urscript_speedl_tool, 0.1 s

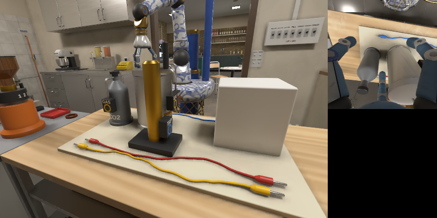R -115 59 865, -2 100 1, 72 2 -69, 109, tips 0 -65 147, 53 31 147, -53 31 147. Base. Camera 1114, -1 34 94, 100 4 0

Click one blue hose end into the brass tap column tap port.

speedl(in_tool([-0.009, -0.026, 0.183, 0.07, 0.00, 1.20]), a=5)
rq_move(92)
set_thumb([0.000, 0.023, 0.002])
set_index([-0.030, -0.016, 0.002])
set_middle([0.030, -0.016, 0.002])
set_base([0.000, 0.000, 0.00])
